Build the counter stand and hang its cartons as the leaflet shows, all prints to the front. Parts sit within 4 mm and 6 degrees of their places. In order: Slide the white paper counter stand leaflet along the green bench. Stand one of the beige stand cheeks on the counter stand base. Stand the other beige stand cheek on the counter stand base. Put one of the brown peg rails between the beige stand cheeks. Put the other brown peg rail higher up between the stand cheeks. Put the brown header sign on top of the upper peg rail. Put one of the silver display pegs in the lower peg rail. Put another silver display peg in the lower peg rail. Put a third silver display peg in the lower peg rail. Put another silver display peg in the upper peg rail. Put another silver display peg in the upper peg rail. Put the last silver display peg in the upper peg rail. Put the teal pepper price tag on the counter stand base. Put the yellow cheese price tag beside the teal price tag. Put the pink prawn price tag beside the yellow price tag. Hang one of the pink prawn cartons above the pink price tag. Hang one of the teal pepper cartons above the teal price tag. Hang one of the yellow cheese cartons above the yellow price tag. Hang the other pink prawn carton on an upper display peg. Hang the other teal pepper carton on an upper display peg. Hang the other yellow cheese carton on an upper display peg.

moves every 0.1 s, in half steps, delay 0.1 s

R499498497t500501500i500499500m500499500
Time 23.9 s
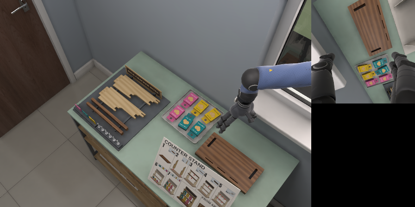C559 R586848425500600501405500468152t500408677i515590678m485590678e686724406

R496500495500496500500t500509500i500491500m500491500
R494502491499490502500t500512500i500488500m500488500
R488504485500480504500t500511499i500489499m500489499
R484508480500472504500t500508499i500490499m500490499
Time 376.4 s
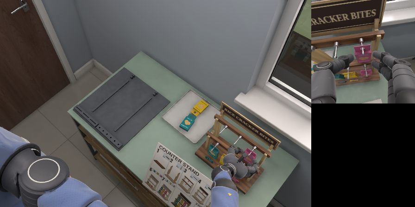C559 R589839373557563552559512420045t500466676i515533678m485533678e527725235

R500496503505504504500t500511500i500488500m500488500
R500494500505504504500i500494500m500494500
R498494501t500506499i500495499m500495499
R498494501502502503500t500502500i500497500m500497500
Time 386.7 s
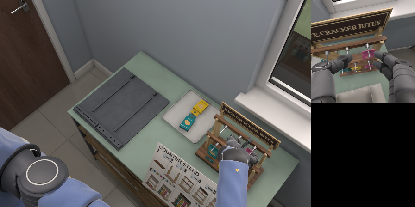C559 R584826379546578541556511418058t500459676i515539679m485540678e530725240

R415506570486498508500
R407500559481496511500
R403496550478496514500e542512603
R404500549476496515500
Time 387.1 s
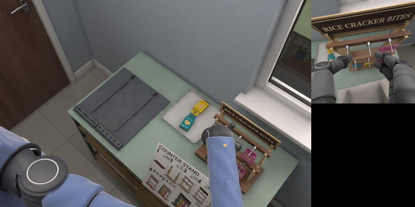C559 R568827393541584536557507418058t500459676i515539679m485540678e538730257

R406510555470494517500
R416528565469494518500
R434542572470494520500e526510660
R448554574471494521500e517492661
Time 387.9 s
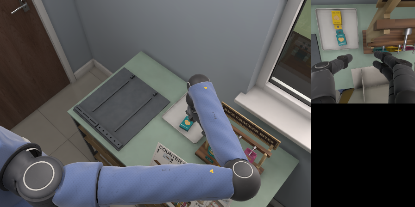C559 R541844421515599504564494423058t500459676i515539679m485540678e549731317

R492566576479494518500
R486576572479494518500
R487574577480494517500
R488570574481494514500
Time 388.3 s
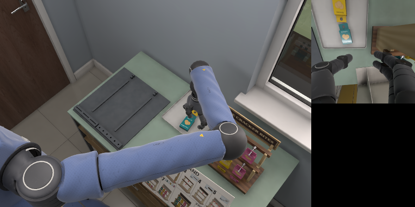C559 R538860437500599488568491428058t500459676i515539679m485540678e544733348

R488564568482494513500
R489560563484494512500
R491556552486494511500
R490554547487496510500
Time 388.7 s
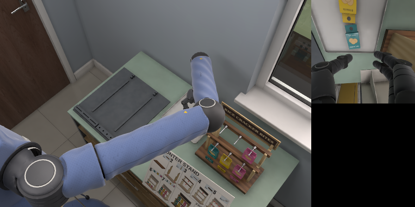C559 R536875451489596474573490432058t500459676i515539679m485540678e531744377

R491556539490496507500e403556614
R491562529494498505500e402552603
R497556520497498502500e410548584
R496548508e434542559
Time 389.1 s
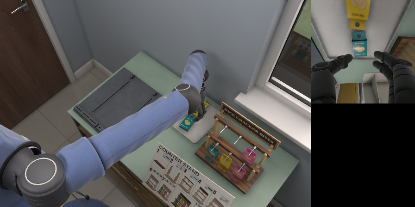C559 R535888459482592466575490434058t500459676i515539679m485540678e514754400

R498530501e459528535
Re478522517
R498500497
hold
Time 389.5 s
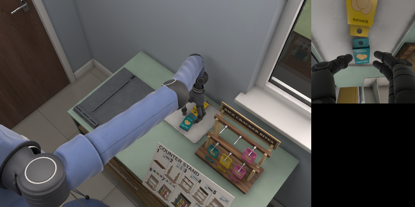C559 R535896461482592465575490435058t500459676i515539679m485540678e506759407

hold
hold
hold
R497498492
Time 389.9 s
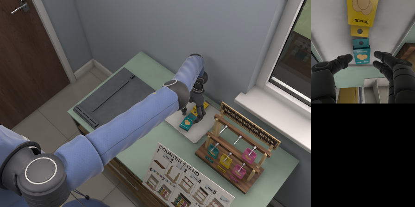C559 R535896461482592465575490435058t500459676i515539679m485540678e506759407

hold
R497496492
hold
hold
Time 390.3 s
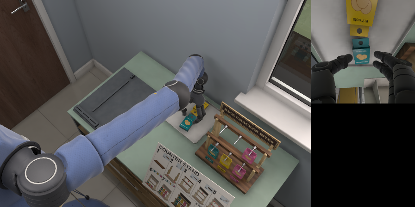C559 R535896461482592465575490435058t500459676i515539679m485540678e507758406

R490508497500498500500e477514522
R488520497e470520527
R488522497e469526523
R492520499500498500500e468532517
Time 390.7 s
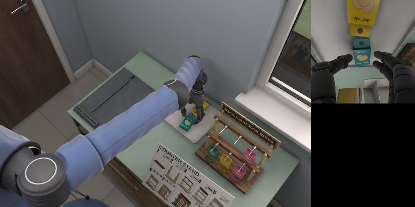C559 R534898460482592465576490436058t500459676i515539679m485540678e505759407

R495518496e469532515
R495516496e470532513
Re476524511
hold
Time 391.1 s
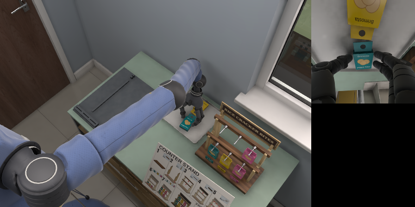C559 R534903460482592465577490436058t500459676i515539679m485540678e502762409

hold
hold
Rt500505500i500494499m500495500
hold
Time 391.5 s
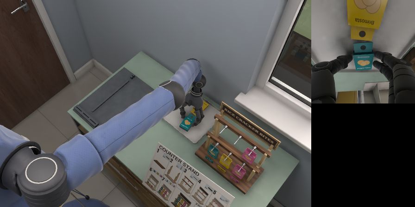C559 R533903461483592465577490436058t500459676i515539679m485540678e502762409

Rt500505500i500495500m500495500
Rt500501500i500499500m500499500
Rt500502499i500498499
Rt500504499i500497499m500498499
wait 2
R495488494t500503500
R493480490t500502500i500498500m500499500
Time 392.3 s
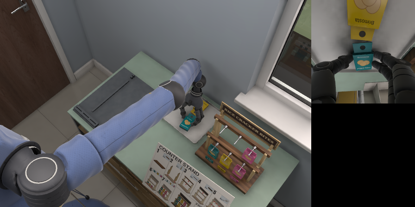C559 R534903461483592465577490436051t500462676i515536678m485536678e502762409

R494476489
R493478488
Rt500501500
R495492496
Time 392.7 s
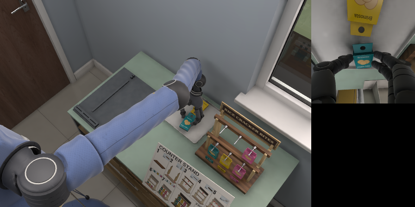C559 R533900459483592465577490436051t500462677i515537678m485535678e507758406

hold
hold
hold
R496476495t500503499
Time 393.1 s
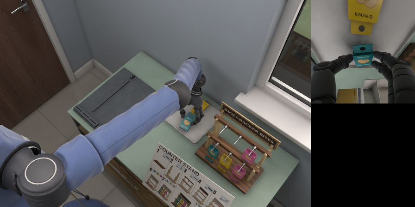C559 R533899459483592465577490436051t500462677i515536678m485535678e507757406

R497454492t500506499i500495499m500497500
R504434482504502495500t500509498i500492498m500495499
R506428468508502491500i500491498m500495499
R511428454513502488500t500508498i500490498m500495499
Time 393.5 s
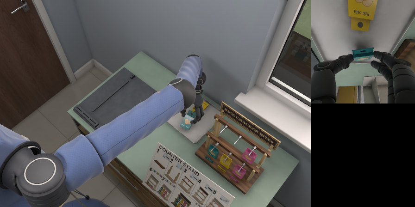C559 R533892458484593466576490436048t500464676i515536678m485533677e514750401

R507442445515504486500
R506450441516504485500
R505450436520504483500t500508499i500489498e566442391
R503446430521504482500
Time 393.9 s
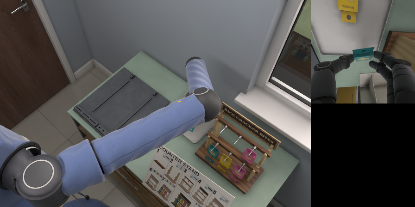C559 R535879448494597476574488433045t500465676i515536678m485528677e532734378

R501442424523506481500
R502438419526506481500
R503438413527504480500
R502438409526504478500
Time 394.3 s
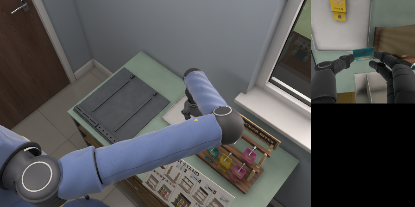C559 R537868433508599493570489429044t500465676i515536678m485528676e544722350

R502436412528506477500
R506436414528506477500e515488342
R510438416528506477500e506494344
R516440424528504477500e498506342
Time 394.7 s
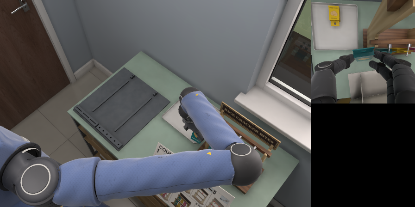C559 R538855415525596513565493425044t500465676i515536678m485528676e549718316

R523446431529504479500e486516334
R543450443529504479500
R558456457527504480500
R561480475523502483500
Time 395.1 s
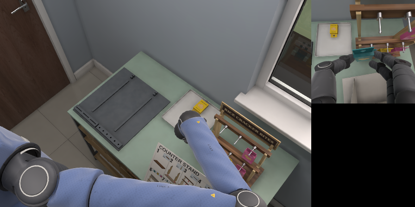C559 R544843401541586531562498422044t500465676i515536678m485528676e547720283

R554504492518502487500e477540418
R539520506511500492500e485536456
R520528510e496520488
R508518507
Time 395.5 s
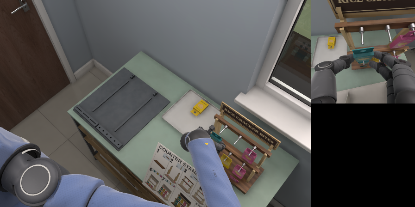C559 R556842398549578539560502420044t500465677i515536678m485528676e542727267

R500506503
hold
hold
Rt500508498i500488498m500498500
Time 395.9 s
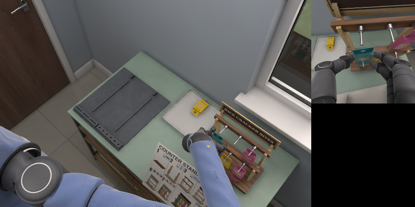C559 R557845398549577540561502421044t500466677i515536678m485528676e542727267

hold
R498498504
R498498507
hold
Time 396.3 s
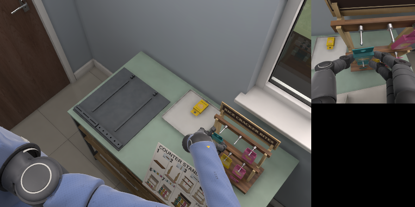C559 R557845399549577540561503421043t500466676i515536678m485526676e542727267

hold
hold
R502494506501504504500
R506494511500508507500
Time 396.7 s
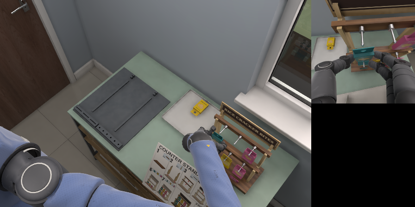C559 R557845399549577540561503421043t500466676i515537679m485526676e543727268

R506494511499508506500
R502496509
R502496506
R504496505
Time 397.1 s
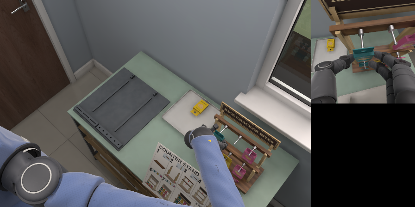C559 R559845401548579538557505418043t500466676i515537679m485526676e544727271

R505496506
R505496506
R507496510
R508496511
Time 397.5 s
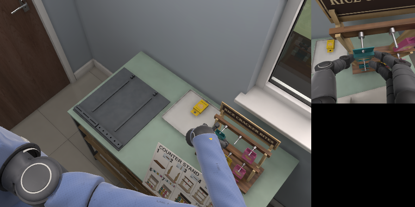C559 R560845403548579538557505418043t500466676i515537679m485526676e544726273

R508496514
R508496511
R505498506
R500500503
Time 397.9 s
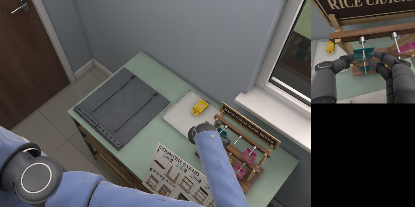C559 R563845405548579538557505418043t500466676i515537679m485526676e545726275

R497500500
hold
hold
hold
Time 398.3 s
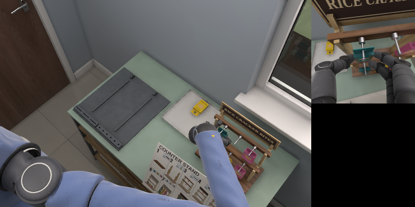C559 R563845406548579538557505418043t500466676i515537679m485526676e545727276

hold
hold
R496494498
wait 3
Rt500504499i500493499
Rt500501500i500499500
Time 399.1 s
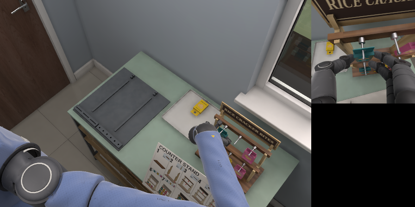C559 R563845406548579538557505418043t500465676i515537679m485526676e545726275

Rt500499500i500501500m500502500
Rt500497500i500503500m500503500
Rt500496500i500504500m500505500
Rt500494500i500505500m500510501
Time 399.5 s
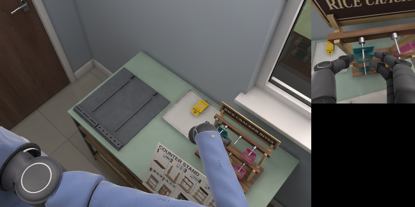C559 R563845406548579538557505418048t500463677i515540679m485528676e545726275

Rt500496500i500503499m500510501
Ri500499499m500508501
Rm500505501
hold
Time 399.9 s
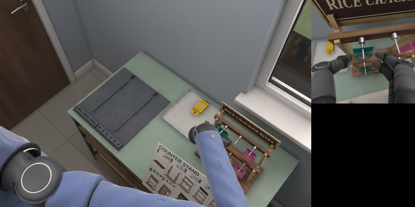C559 R563845406548579538557505418059t500458677i515542678m485538678e545726275

R492494496
R486486488
R481480481
R481480481
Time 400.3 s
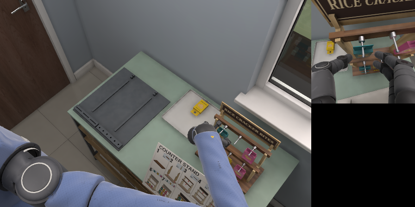C559 R562844404548579538557505418060t500458677i515541678m485540678e544726274

R483484488
hold
hold
R497498500
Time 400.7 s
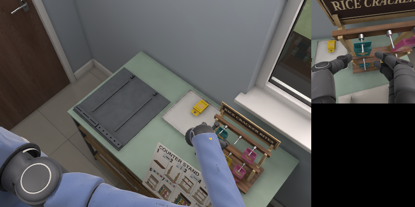C559 R560841402548579538557505418060t500458677i515541678m485540678e543726271

hold
hold
hold
R496496498
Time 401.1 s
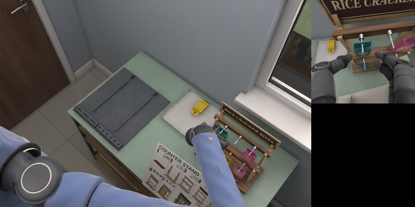C559 R560842402548579538557505418060t500458677i515541678m485540678e543726271

hold
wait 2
R502484503504500502500t500502500i500499500m500498500
R506472505509502506500t500505499i500496499m500496499
R509466506512502506500t500502500i500499500m500499500
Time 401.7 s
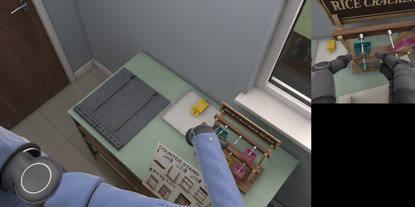C559 R560841402548579539557506418059t500459677i515541678m485540678e543726270

R508468507511502504500t500499500i500499500
R504480505
hold
hold
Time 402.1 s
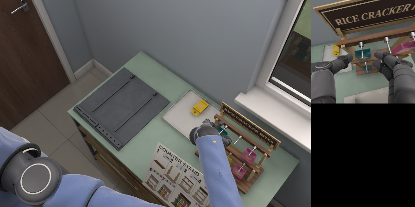C559 R562835403546578543556513418056t500460676i515539678m485538678e542726265

R497496500
R497496500
R501500504
R506506508
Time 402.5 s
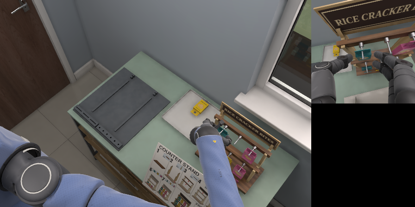C559 R562835403546578544556513418057t500460676i515539678m485538678e542726265

R508510511
R508510511501500502500
R506510511
R506508508
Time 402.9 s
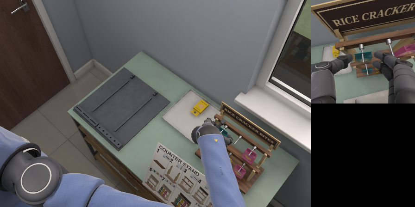C559 R564838406545578544556514418057t500460676i515539678m485538678e542726267

hold
R498498501
hold
hold
hold
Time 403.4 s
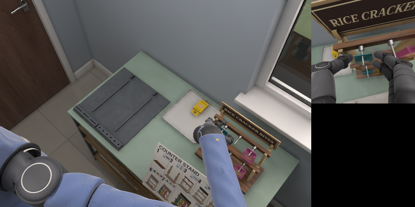C559 R565840407545578544556514418057t500460676i515539678m485538678e543727269

hold
hold
R497496502
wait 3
Rt500508500i500492500m500495500
Rt500510500i500489500
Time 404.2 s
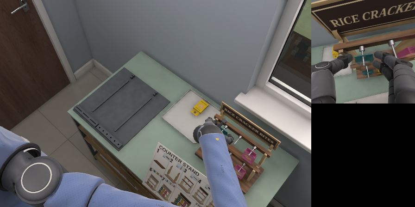C559 R565839407545578544556514418056t500460676i515539678m485538678e543727269

Rt500505500i500496500m500495500
Rm500495500
Rt500499500m500495500
Rt500503500i500498500m500499500
